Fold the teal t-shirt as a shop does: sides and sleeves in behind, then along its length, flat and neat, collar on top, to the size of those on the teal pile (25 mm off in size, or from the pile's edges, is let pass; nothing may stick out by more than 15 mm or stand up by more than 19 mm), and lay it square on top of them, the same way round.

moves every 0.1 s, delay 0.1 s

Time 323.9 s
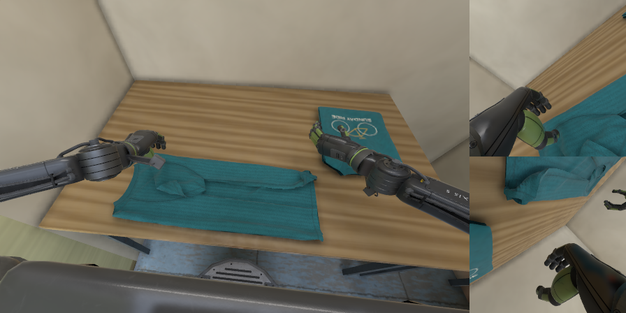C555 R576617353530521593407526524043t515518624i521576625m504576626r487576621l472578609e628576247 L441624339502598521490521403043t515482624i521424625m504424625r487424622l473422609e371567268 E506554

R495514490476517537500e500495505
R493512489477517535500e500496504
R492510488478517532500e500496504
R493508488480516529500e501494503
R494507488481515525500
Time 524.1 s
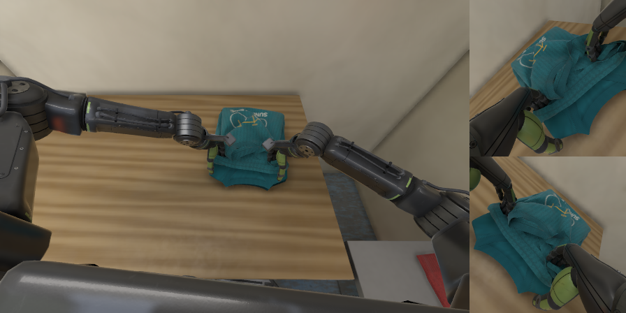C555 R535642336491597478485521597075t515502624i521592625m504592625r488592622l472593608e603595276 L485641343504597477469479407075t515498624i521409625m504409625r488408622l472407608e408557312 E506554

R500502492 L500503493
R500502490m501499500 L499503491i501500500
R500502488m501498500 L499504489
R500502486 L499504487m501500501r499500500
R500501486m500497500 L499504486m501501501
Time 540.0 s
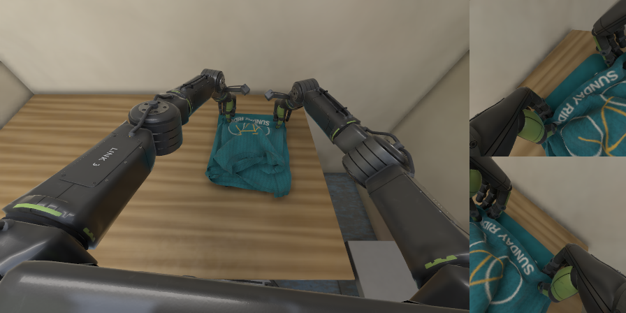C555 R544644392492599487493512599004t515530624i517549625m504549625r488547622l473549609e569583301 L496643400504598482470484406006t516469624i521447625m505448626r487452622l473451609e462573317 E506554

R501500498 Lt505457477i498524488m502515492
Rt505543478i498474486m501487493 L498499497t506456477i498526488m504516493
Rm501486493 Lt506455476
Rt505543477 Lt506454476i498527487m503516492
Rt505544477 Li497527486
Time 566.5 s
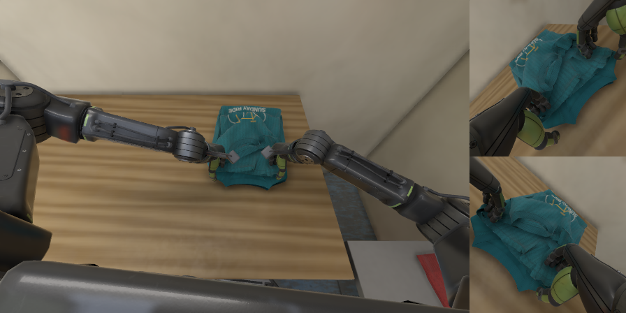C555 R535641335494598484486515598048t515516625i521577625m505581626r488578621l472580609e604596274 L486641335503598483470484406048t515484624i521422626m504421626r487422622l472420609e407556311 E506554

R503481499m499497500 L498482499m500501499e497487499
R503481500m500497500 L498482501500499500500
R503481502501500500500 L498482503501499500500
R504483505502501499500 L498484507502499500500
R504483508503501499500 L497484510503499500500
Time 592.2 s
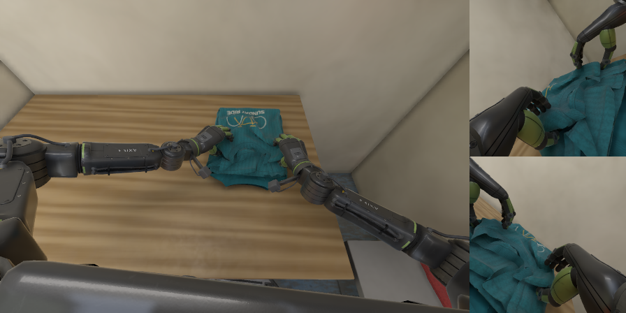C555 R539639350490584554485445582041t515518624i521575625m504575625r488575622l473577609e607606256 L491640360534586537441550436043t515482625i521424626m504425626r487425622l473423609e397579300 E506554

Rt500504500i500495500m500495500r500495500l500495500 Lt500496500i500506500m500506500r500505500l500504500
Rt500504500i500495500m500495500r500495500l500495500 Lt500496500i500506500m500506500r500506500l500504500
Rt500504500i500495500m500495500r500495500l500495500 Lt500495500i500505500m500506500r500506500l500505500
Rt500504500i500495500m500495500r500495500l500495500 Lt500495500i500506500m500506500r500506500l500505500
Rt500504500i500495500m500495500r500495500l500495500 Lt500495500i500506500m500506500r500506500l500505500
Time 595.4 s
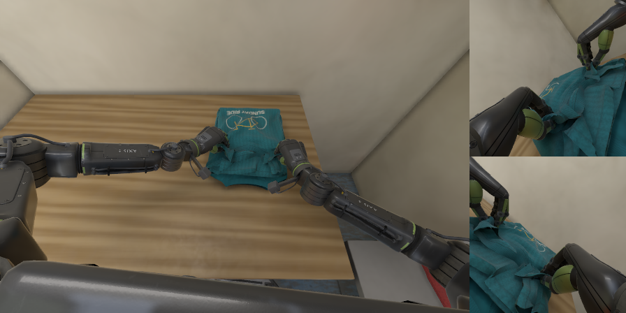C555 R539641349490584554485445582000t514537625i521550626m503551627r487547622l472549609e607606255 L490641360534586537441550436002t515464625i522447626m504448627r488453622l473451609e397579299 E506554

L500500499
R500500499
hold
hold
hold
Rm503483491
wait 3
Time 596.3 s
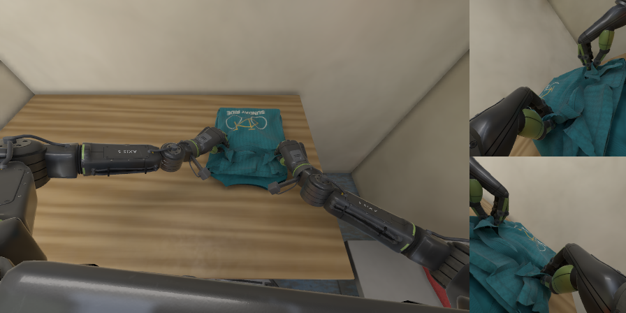C555 R539641349490584554485445582000t514537625i521550626m502550627r487547622l472549609e607606255 L490641360534586537441550437002t515464625i522447626m504448627r488453622l473451609e397579300 E506554

hold
R500498499 L500498499
R500496500 L500497499500499500500
R500495500 L499495499501499500500
R501493500500499500500 L499492498501499499500
R501492500501499500500 L499490498501498499500
R500491499501499500500 L499490498501498499500
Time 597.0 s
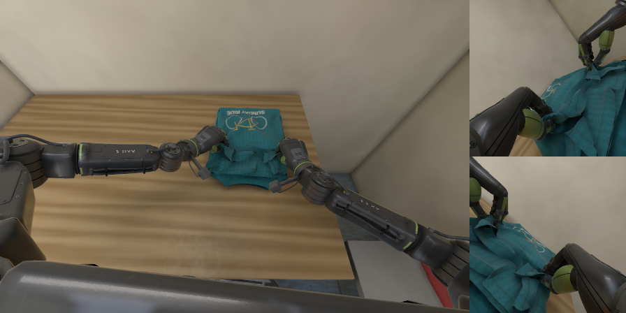C555 R540639350490583554485445582000t515539625i522550626m503549626r487547622l472549609e608605255 L490638359534586538443552436002t515464625i522447626m504448627r488453622l473451609e396578299 E506554

R500491499 L499491497502497499500
R500491500501499500500 L499491497502497499500
R500492499502498500500 L498492496502497498500
R501493498502498501500 L498492496502497498500
R501493497502498501500 L498493495502497499500
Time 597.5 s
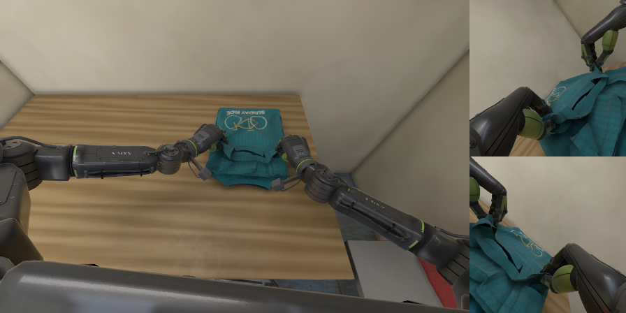C555 R540635350488582556483443580000t515539625i522550626m503549626r487547622l472549609e610604255 L489634358535583543448555435002t515464625i522447626m504448627r488453622l473451609e394578297 E506554

R501493497 L498493494502497499500
R501493497502498500500 L498494493502496498500
R501493497502498500500 L498494493502496498500e498502497
R500494495502498501500 L497494492502497499500e498499498
R500494495 L497495491502497499500
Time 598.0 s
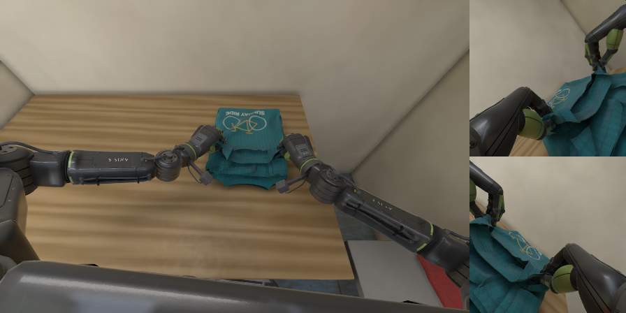C555 R540632349485580558480440578000t515539625i522550626m503549626r487547622l472549609e612602253 L488631355534581548454559434002t515464625i522447626m504448627r488453622l473451609e392579295 E506554

R501495495501499500500 L497496492502497499500
R501496496502499500500 L498497493502498499500
R500497497 L498498494501498499500
R500497497501499500500
L500499497
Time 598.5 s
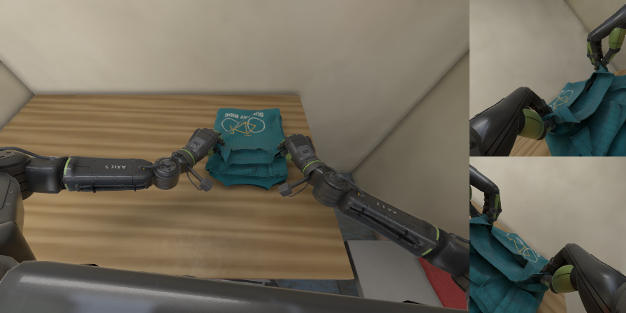C555 R540630347484579559479438576000t515539625i522550626m503549626r487547622l472549609e613602252 L487630352533579551457561433002t515464624i522446626m504448627r488453622l473451609e391581294 E506554

L500499498
hold
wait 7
R500499498 L500499498
R499500496t507545473 L500500497501499500500
R499500494500499500500 L500500495
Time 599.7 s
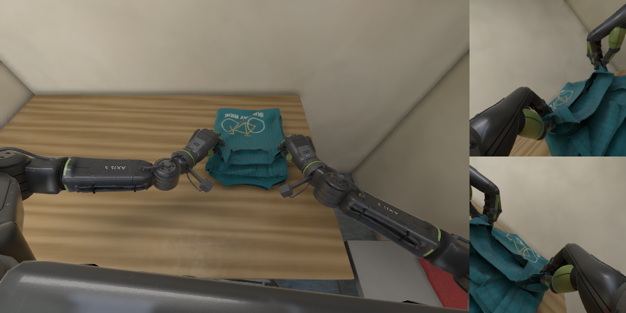C555 R540630346484579559479438576000t515539625i522551626m503549626r487547622l472549609e613602251 L487630352533579552458561433002t515464624i522446626m504448627r488453622l473451609e391581293 E506554

R499501493501499501500 L500500493501498499500
R499501492e502500496 L500500492
R498501491501499500500 L501501492501498499500
R498501492 L501501492
R498501492 L501501492501498500500
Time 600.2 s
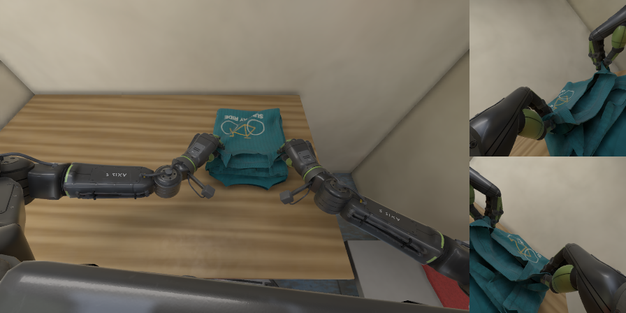C555 R539631343483578560478437575000t515540625i522551626m502549626r487547622l472549609e614602249 L487631348532578554460563433002t515464624i522446626m504448627r488453622l473451609e391583292 E506554

R498501491501499501500 L501501492
R499501491 L501501492501499499500
R499501492501499500500 L501501492501498499500
R498501493 L500501493
R498501494 L500500495
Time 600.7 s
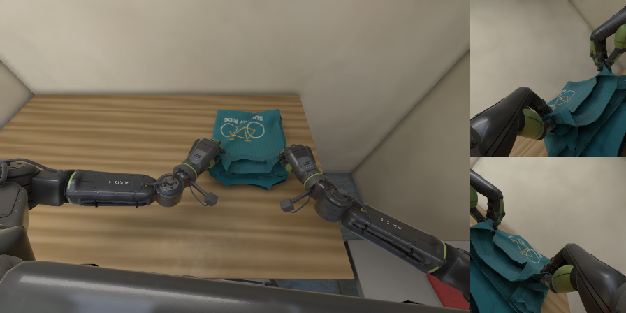C555 R538632339481577561477436574000t515540625i522551626m502549626r487547622l472549609e614603246 L487632345531577556463564433002t515464624i522446626m504448627r488453622l473451609e392586291 E506554

R498500495 L500500496500499500500
hold
hold
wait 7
R500500498501499500500 L500500499501500500500
R501500496 L500500498
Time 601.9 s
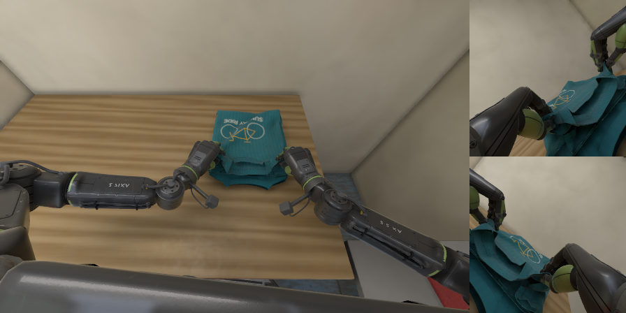C555 R538632338481577561477436574000t515540625i522551626m502549626r487547622l472549609e614603245 L487633344531577556463564433002t515464624i522446626m504448627r488453622l473451609e392587291 E506554

R501501495 L500501497e500499501
R500502494501500501500 L499502497e501500501
R500502493501499501500 L499503498501500499500e502502500
R501503493501499500500 L499504498
R501503494502499500500 L500503497
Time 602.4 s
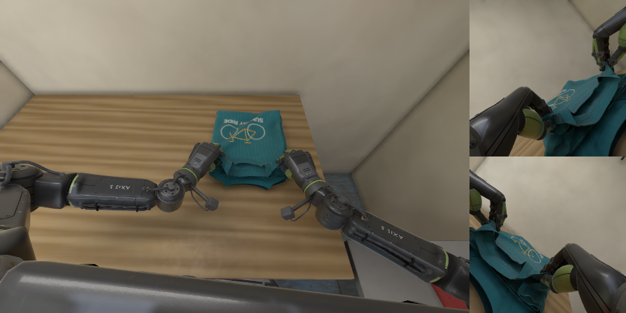C555 R538634335479576562477435572000t515540625i522551626m502549626r487547622l472549609e614604241 L487634343531576558464566434002t515464624i522446626m504448627r488453622l473451609e392587291 E506554

R501504495 L500503497501500500500
R500504495501499500500 L500503497
R500504495 L500503497501500499500
R500505495501499500500 L499503498
R501505496 L499503498
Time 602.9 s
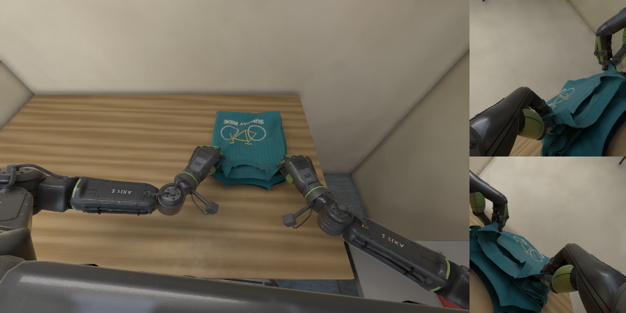C555 R538637333478575563476433570000t515540625i522551626m502549626r487547622l472549609e613605238 L487636342532574559464567435002t515464624i522446626m504448627r488453622l473451609e393589290 E506554

R500504496 L499502498
R500502498 L500501498501500500500
hold
hold
hold
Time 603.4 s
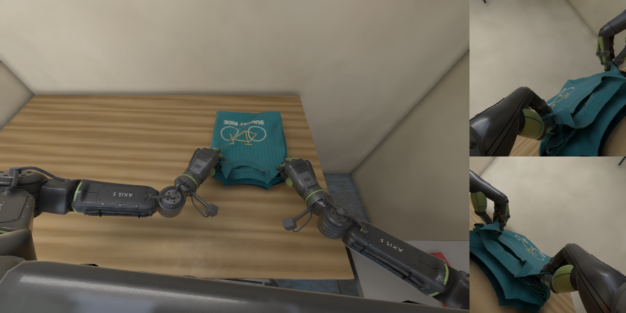C555 R538638332478574563475433570000t515540625i522551626m502549626r487547622l472549609e613606237 L487638342532574559464567435002t515464624i522446626m504448627r488453622l473451609e393590289 E506554

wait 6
R501500498501499501500 L499500499
R501501496 L499501499
R501501495 L499502498500500499500
R501501495501499500500 L500502498501500499500
R501503496 L499503499
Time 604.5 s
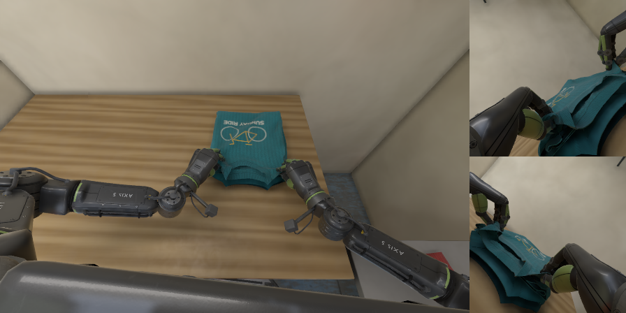C555 R539639331477573564475432569000t515540625i522551626m502549626r487547622l472549609e613606234 L487639342533574559465568435002t515464624i522446626m504448627r488453622l473451609e393591289 E506554

R501504497501499501500 L499503499501500499500
R500503497 L499503499
R501504497501500500500e499502497 L499503498
R501504498e498502498 L499502498501500500500
R500503499501500500500e498502498
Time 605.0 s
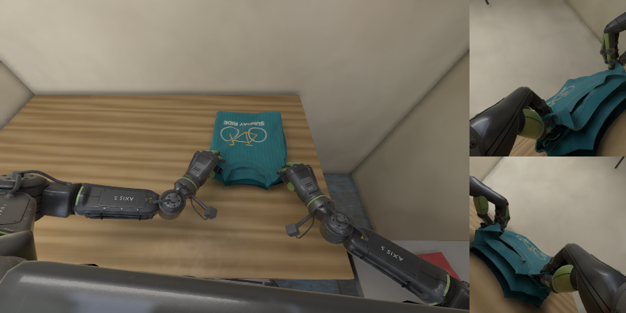C555 R539641330475572565475431568000t515540625i522551626m502549626r487547622l472549609e612607232 L487640342534573560465569436002t515464624i522446626m504448627r488453622l473451609e393591288 E506554

L500501499
R500500499
hold
hold
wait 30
Rt506541476i496476487m503488492r500502500l500501500 L500498499t505460478i497525488m501514492r500499500l499499500
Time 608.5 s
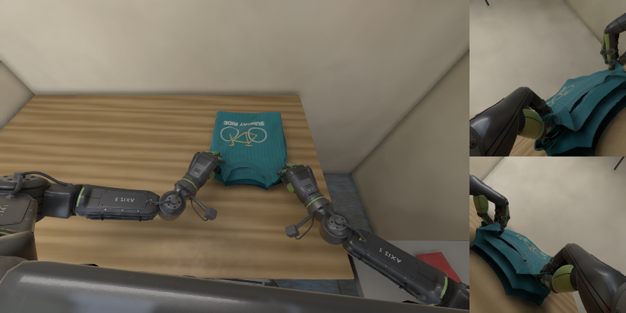C555 R539642330475572565475430567000t515540625i522551626m502549626r487547622l472549609e612607232 L487641342533572561465569437002t515464624i522446626m504448627r488453622l473451609e393592288 E506554

R500498500t503521490i498491495m501501497r499509501l499508501 Lt503478490i498510495m500502496r499491501l498492501
R500497500t501493499i499511500m501514500r499518501l499518501 L500497500t501503499i499491499m501484500r499481501l498481501
R500497500t500480501i499519500m501517500r500520500l500519500 Lt500515500i500483500m502482499r498477501l500479500
R499497500t501477501i500520499m502516499 L500497500t500518501i500483499m502484499r501486499l501487499
R499496500t500486500i500512499m501512499r501508499l501507499 L500497500m501492499r501493499l501493499
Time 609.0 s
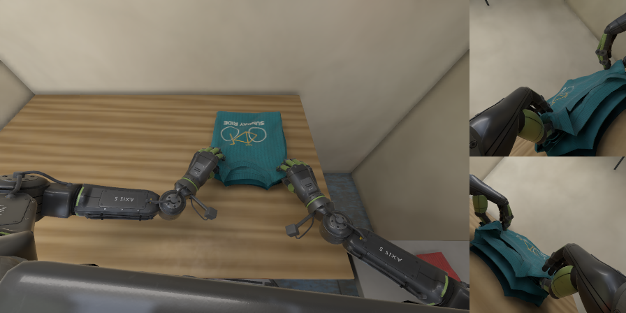C555 R539641330475572565475430567027t515525625i521569626m504566625r487568622l471569610e612607232 L487640342533572561465569437029t515474624i521431626m504431625r486430623l471430610e393592288 E506554

Rt500496500i500503500m500506500l501505499 L500496500t500505500i500497499m500497500l501496499
R500497499t500501500 L500496500i500501500
R499496499 Lm500501500
R499496500 L501497500t500500501
L501497500t500499500
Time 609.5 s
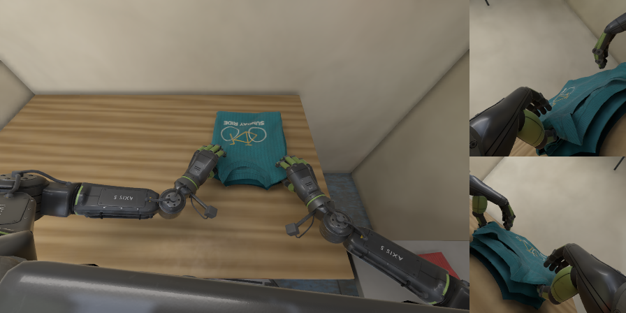C555 R539640331475572565475430567035t515522624i521572626m504572625r488572622l472574609e612607233 L487639342533572561465569437036t515479624i521428625m504428625r487428622l472426609e393591288 E506554

R500498500 L500497499t500499500
R501498498 L499498497
R501498495 L498498496
R502498492 L496498493
R503497490 L495497491
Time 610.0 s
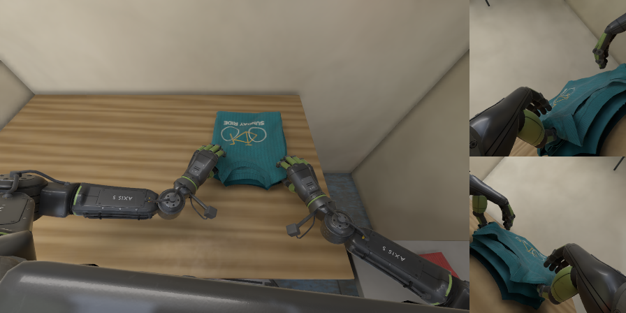C555 R539639330475572565475430567035t515522624i521572626m504572625r488572622l472574609e613606233 L486638341534572561465569437035t515478624i521428625m504428625r487428622l472426609e392591288 E506554

R504495489 L495496489
R504494489 L495495489
R504494489 L494493489
R504493489 L494492490e494494497
R503491490 L495491491500500499500e495494498
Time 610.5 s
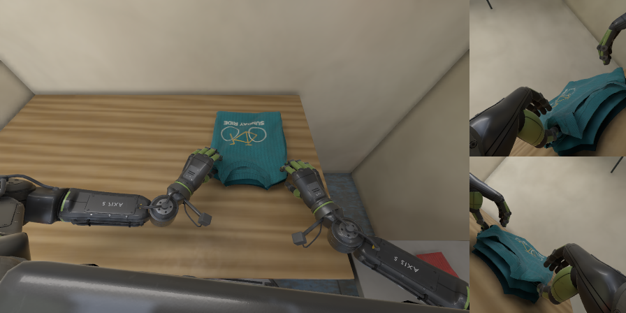C555 R542637324475572565475430567035t515522624i521572626m504572625r488572622l472574609e616602228 L483635336533572561465569437035t515478624i521428625m504428625r487428622l472426609e388589285 E506554

R502490492 L496491493
R502489495 L498489495
R502489496 L498488496
R501488497 L498488497
R500488497 L499488498
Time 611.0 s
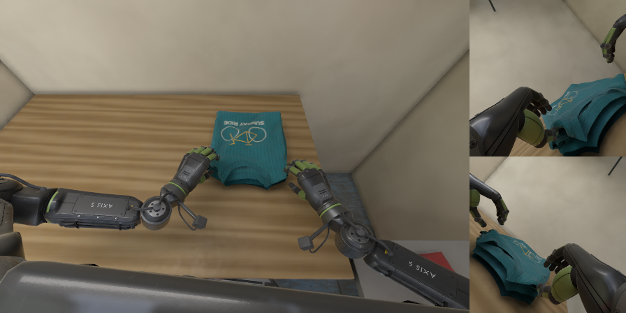C555 R543631321475572565475430567035t515522624i521572626m504572625r488572622l472574609e619598227 L482630333534572561466569437035t515478624i521429625m504428625r487428622l472426609e386586284 E506554

R500491498 L499491499
R500493499 L499493499
L500496499
hold
hold
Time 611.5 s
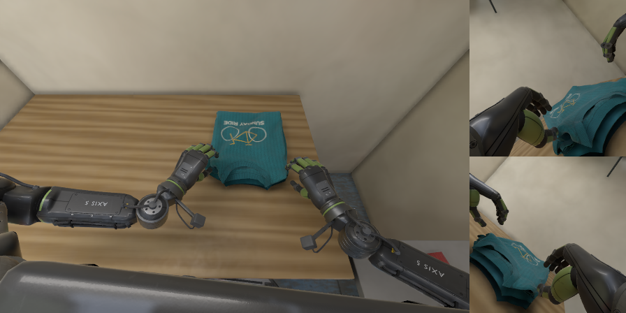C555 R543628321475572565475430567035t515522624i521572626m504572625r488572622l472574609e620596227 L482627333534572561465570437035t515478624i521429625m504428625r487428622l472426609e385585283 E506554

hold
R501498502499501500500 L500499499499500501500
R501496505 L500499500498500501500
R502494509498501500500 L500499501497500501500
R503494512497502500500 L500499501496499501500
R504492516497502500500 L501498502495499502500
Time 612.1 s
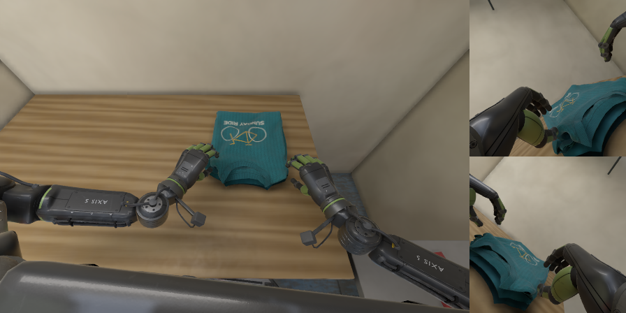C555 R544627324476573564476432569035t515522624i521572626m504572625r488572622l472574609e621596231 L482627333533575558465567434035t515478624i521429625m504428625r487428622l472426609e385584284 E506554

R505491520496503499500 L502498503495500502500
R505491524495504499500e501494525 L501498503494500503500
R504491525494504500500e500493527 L501498503493499503500
R504491526494503500500 L501498503492499503500
R504492527495503499500 L501498502492500503500
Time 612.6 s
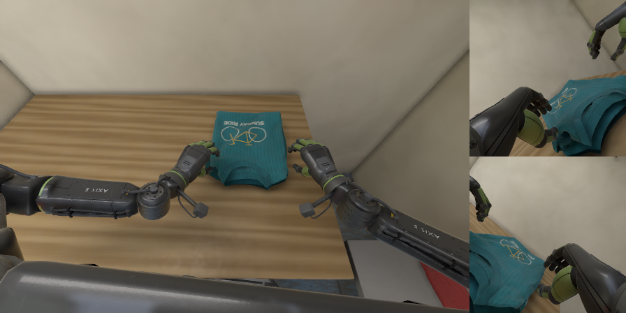C555 R546623336481579558481439577035t515522624i521572626m504572625r488572622l472574609e621593244 L482627335528582549463557427035t515478624i521429625m504428625r487428622l472426609e386581288 E506554

R503493527495504499500 L501498502492500503500
R502494526494504500500 L501498502492500503500
R502496527494504499500 L501498503492499503500
R501497528495503499500 L502498503493499503500e505489512
R500498528496503500500 L502499503493500503500
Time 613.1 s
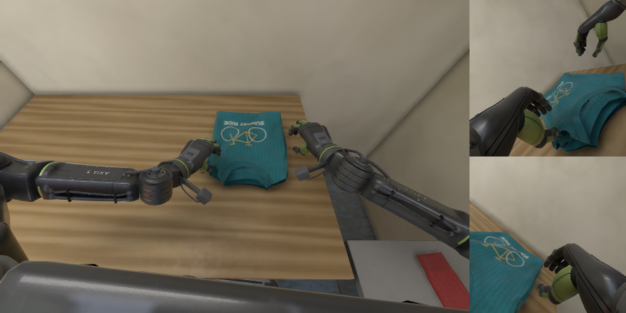C555 R548621351485585550485448584035t515522624i521572626m504572625r488572622l472574609e617592258 L483627336523590536461543419035t515478624i521429625m504428625r487428622l472426609e388576293 E506554

R500499528496503500500 L501499503492500503500
R499500529496502499500e488495526 L501498503492499503500
R499500529496502499500 L501498503493499503500
R499501529496502499500 L501498503493500503500
R498503528497502499500 L501498503492500503500
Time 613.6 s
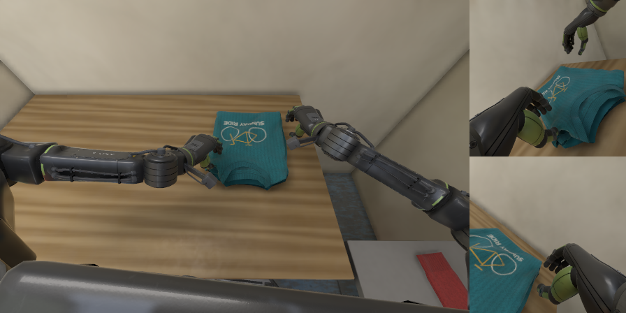C555 R549622367488589543489455589035t515522624i521572626m504572625r488572622l472574609e610590271 L484627337518596523459528413035t515478624i521429625m504428625r487428622l472426609e391571297 E506554

R498503529497502499500 L502498503492499503500
R498504530496502499500 L502499503492499503500
R498505528496502500500 L501499502493500503500
R497505525497502500500 L501498502494500502500
R497504520498502499500 L501498501495499502500
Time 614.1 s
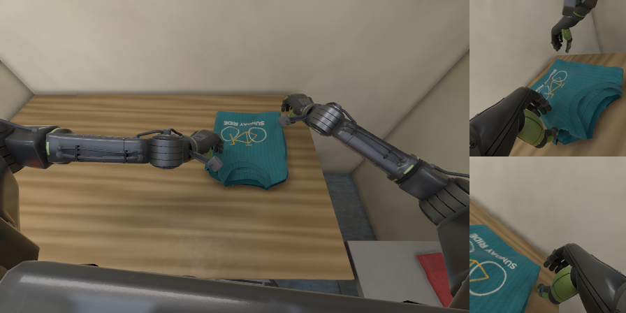C555 R548625383490592537492462592035t515522624i521572626m504572625r488572622l472574609e601589283 L484627339512599509459513410035t515478624i521429625m504428625r487428622l472426609e394567301 E506554

R498503516499502499500 L501498501496499502500
R499503512499501500500 L501498500497500501500
R499502508499501500500e492495509 L501499500498500501500
hold
hold
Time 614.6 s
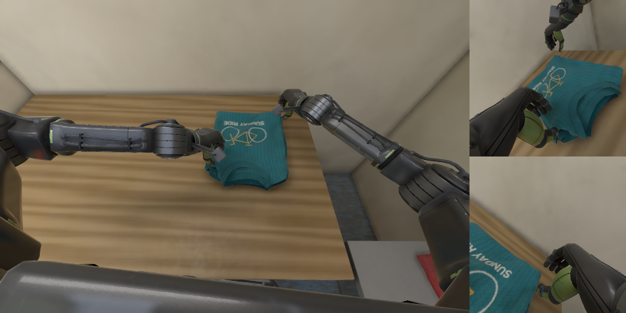C555 R547627391492594534494465594035t515522624i521572626m504572625r488572622l472574609e596587288 L485627339510599503459506409035t515478624i521429625m504428625r487428622l472426609e396565303 E506554

hold
hold
R500499500t500505500i500494500m500495500r500495500l500495500 Lt500496500i500505500m500505500r500506500l500505500
R500499502 L500499500
R499499503499500500500t500505500i500494500m500495500r500495500l500495500 L501499501500501500500t500496500i500505500m500505500r500506500l500505500
R499499504t500504500i500494500m500495500r500495500l500495500 L502500502t500496500i500505500m500505500r500506500l500505500
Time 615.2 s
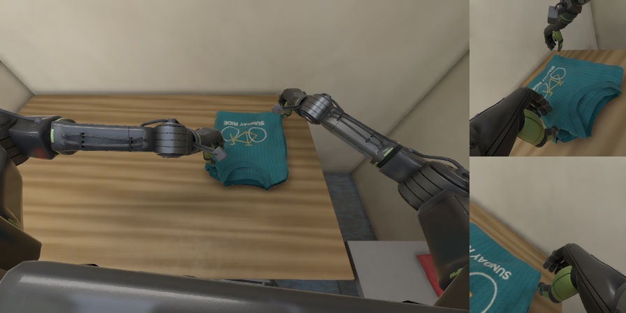C555 R547627391492594534494465593027t515526624i521567626m504568625r488568622l472570609e595587288 L485627339510599503459506409028t515475624i521432625m504432625r487432622l472430609e396565303 E506554

R498500505499500500500t500504500i500494500m500495500r500495500l500495500 L502500502t500496500i500505500m500505500r500506500l500505500
R498501506498500501500t500504500i500494500m500495500r500495500l500495500 L503501502499501500500t500496500i500505500m500505500r500506500l500505500
R499501506498501501500t500504500i500494500m500495500r500495500l500495500 L503501503t500496500i500505500m500505500r500506500l500505500
R499501507498501501500t500504500i500494500m500495500r500495500l500495500 L503502503t500496500i500505500m500505500r500506499l500505500
R498502507497500500500t500505500i500493500m500495500r500495500l500495500 L503503502499501500500t500496500i500506500m500505500r500506499l500505500
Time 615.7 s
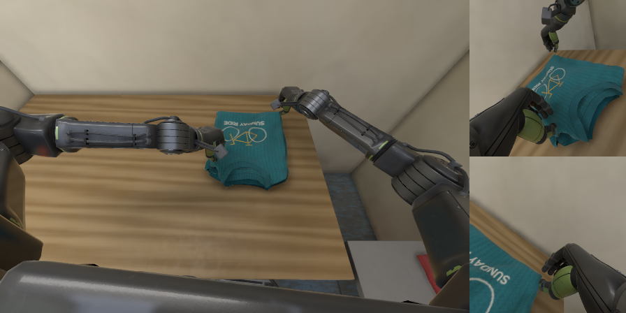C555 R546628395491595531495469595011t515532624i521557626m504560625r488560622l472562609e591585292 L486628341510600501458505410013t515469624i521441626m504441625r487442622l472438609e397565304 E506554

R499503506497500500500t500505500i500494499m500495500r500495500l500495500 L502504501t500496500i500506500m500505500r500506500l500505500
R499504505498501501500t500505500m500495500r500495500l501495500 L501504501500501501500t499496500i500506500m500505500l500505500
R500504505498501501500t500505500m500495500r500495500l501495500 L501504500500502501500t499495500i500505500m500505500l501505500e503497503
R499504504498500500500t500505500 L501504500t500495500
R500504502498500500500t500505498i500498499m500498499l500498500 L500505500499501500500t500495500
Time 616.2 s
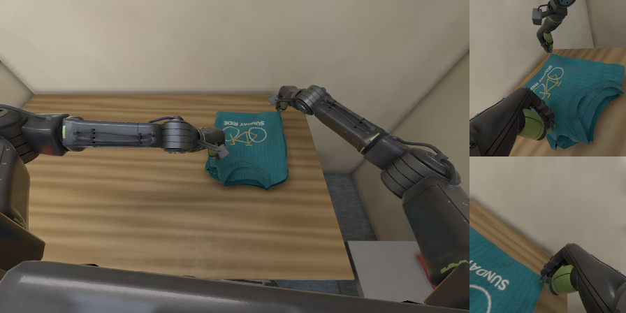C555 R546631399490596526496473596000t515539625i521551625m504552626r488552622l473554609e586584295 L487630342509600500455504411000t515462624i521449626m504448626r487449622l472446609e399565305 E506554

R500506501498501500500t502518492i499490496m501495497 L500507498t500497500
R500507501498500500500t502523490i499487495m501494497 L500508498500500500500t501488496i500506498m500503499
R500508501498500500500t502512496i499491497m500497499 L500509497t501496498i500502499m500501499
R501508501t501502499i499496499m500500501 L499509497t501496498i500504498m500502499r500502500l500501500
R500508500499500500500t501500500i499497499 L498508497t503482492i498513494m500506497r500504500l500504500
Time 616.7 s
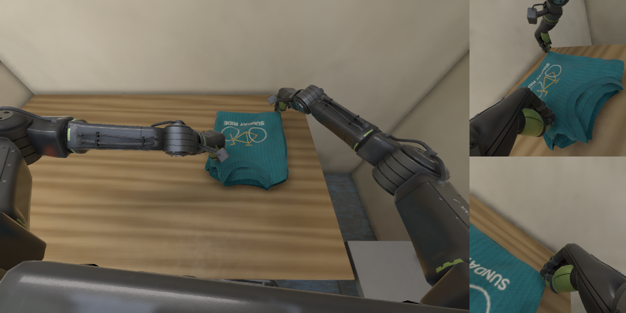C555 R546635400490597523496477597000t515544623i522551626m504549625r488551622l473553609e583584296 L487635342509600499455503411000t514459624i521450625m504450625r487449622l473447609e399567305 E506554

R501507500t502516493i499488495m500496498r500496500l500496500 L497508496t505466482i497520490m501510495
R502506501t505532483i498480491m501492495 L497508495t508458475i498523487m501511494
R502507501t507539475i497476487m501490493 L497506494
R502506500t507536477m501490494 L496505494
R501505500 L496505494
